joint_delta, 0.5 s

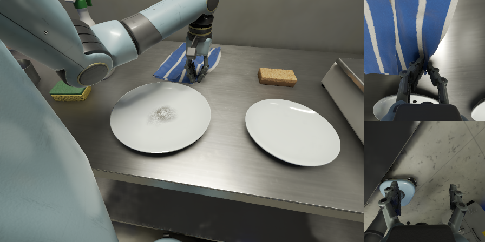R joints 22 20 71 19 -94 -7, 485 -406 838, 0 0 -100, 0 -100 0, 104. L joints 18 31 85 30 -103 33, 450 448 908, 0 0 -100, 58 -81 0, 8. Torso joints 562. Camera 117 64 1240, 39 55 -73, 82 -58 0

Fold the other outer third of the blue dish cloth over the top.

R501499500498499500500 L493510494513508497496
